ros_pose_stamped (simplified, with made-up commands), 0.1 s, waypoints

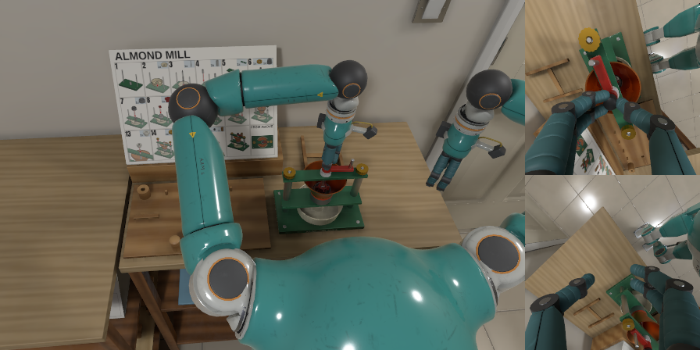R 333 -261 224, 0 0 -100, -80 59 0, 50, tips 0 -34 145, 12 33 146, -12 33 147. L 405 -22 205, 1 0 -100, -91 41 0, 8, tips 0 13 145, 12 -12 146, -12 -14 147. Base. Camera -191 207 890, 63 -8 -77, -9 -100 2
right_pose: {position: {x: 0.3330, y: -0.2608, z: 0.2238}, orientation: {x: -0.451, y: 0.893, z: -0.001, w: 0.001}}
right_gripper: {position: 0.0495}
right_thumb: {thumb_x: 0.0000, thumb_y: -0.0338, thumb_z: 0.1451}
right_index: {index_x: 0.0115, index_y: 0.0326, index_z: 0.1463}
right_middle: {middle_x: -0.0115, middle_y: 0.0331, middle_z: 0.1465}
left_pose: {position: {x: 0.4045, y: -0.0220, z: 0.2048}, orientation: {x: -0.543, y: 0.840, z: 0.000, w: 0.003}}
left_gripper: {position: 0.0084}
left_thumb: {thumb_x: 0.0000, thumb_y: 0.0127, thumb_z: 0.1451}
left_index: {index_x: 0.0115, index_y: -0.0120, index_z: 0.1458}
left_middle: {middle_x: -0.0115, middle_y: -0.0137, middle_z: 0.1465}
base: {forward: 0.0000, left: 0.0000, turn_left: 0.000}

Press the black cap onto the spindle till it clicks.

right_pose: {position: {x: 0.3329, y: -0.2608, z: 0.2246}, orientation: {x: -0.451, y: 0.893, z: -0.001, w: 0.001}}
right_gripper: {position: 0.0493}
right_thumb: {thumb_x: 0.0000, thumb_y: -0.0341, thumb_z: 0.1449}
right_index: {index_x: 0.0115, index_y: 0.0330, index_z: 0.1462}
right_middle: {middle_x: -0.0115, middle_y: 0.0332, middle_z: 0.1464}
left_pose: {position: {x: 0.4043, y: -0.0219, z: 0.2064}, orientation: {x: -0.543, y: 0.840, z: 0.000, w: 0.003}}
left_gripper: {position: 0.0000}
left_thumb: {thumb_x: 0.0000, thumb_y: 0.0137, thumb_z: 0.1451}
left_index: {index_x: 0.0115, index_y: -0.0110, index_z: 0.1458}
left_middle: {middle_x: -0.0115, middle_y: -0.0127, middle_z: 0.1465}
base: {forward: 0.0002, left: 0.0001, turn_left: 0.000}
